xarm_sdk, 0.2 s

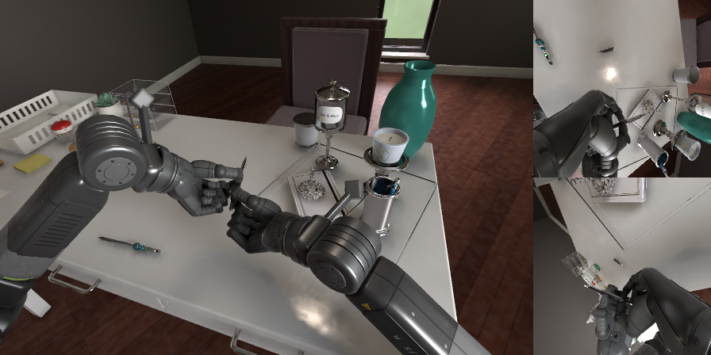R 494 239 151, 20 92 33, 30 26 -92, 0, tips 18 35 106, 19 54 107, 6 44 68, -9 40 61, -20 39 55. L 527 224 156, 54 -78 -33, -23 -51 83, 0, tips 18 -36 106, 19 -54 108, 6 -46 62, -10 -43 55, -22 -42 50. Camera 187 34 479, 71 30 -63, 34 -94 -7
right.set_servo_cartesian([494.1, 238.7, 151.2, -70.2, -13.1, -16.7])
right.set_gripper_position(0)
right.move_thumb(17.6, 35.5, 105.9)
right.move_index(19.0, 54.3, 107.3)
right.move_middle(6.4, 43.7, 68.5)
right.move_ring(-9.5, 39.8, 60.7)
right.move_little(-20.4, 39.2, 54.7)
left.set_servo_cartesian([526.7, 223.7, 155.5, 111.4, -26.8, 24.8])
left.set_gripper_position(0)
left.move_thumb(18.1, -36.1, 106.2)
left.move_index(19.4, -54.2, 108.3)
left.move_middle(6.3, -45.8, 62.1)
left.move_ring(-10.1, -43.4, 54.7)
left.move_little(-22.3, -42.2, 49.9)

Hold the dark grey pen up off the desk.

right.set_servo_cartesian([494.1, 238.6, 151.2, -70.2, -13.1, -16.7])
right.set_gripper_position(1)
right.move_thumb(17.9, 40.9, 103.7)
right.move_index(20.0, 48.8, 104.4)
right.move_middle(6.4, 43.7, 66.3)
right.move_ring(-9.5, 39.9, 58.2)
right.move_little(-20.4, 39.2, 53.1)
left.set_servo_cartesian([526.6, 223.7, 155.5, 111.4, -26.8, 24.8])
left.set_gripper_position(2)
left.move_thumb(18.1, -39.1, 105.2)
left.move_index(19.4, -51.2, 106.3)
left.move_middle(6.3, -45.5, 61.3)
left.move_ring(-10.1, -43.4, 55.7)
left.move_little(-21.6, -42.2, 50.8)
